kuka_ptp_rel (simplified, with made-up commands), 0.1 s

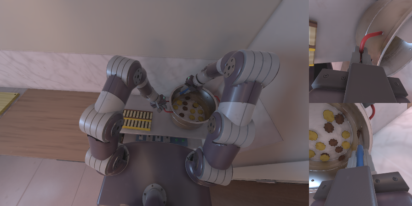R joints 7 32 -1 106 38 41 161, 503 -151 1047, 17 39 -91, 26 87 42, 18. L joints -18 27 27 104 80 26 -46, 423 -30 947, 11 -49 -87, 17 -85 50, 9. Torso joints 753. Base. Camera 14 6 1616, 55 5 -84, 9 -100 0

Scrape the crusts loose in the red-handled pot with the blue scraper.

R: PTP_REL {A1 -0.60, A2 0.13, A3 -0.10, A4 -0.24, A5 -0.12, A6 -0.05, A7 1.18}
R: GRIP(0.0)
L: GRIP(0.0)
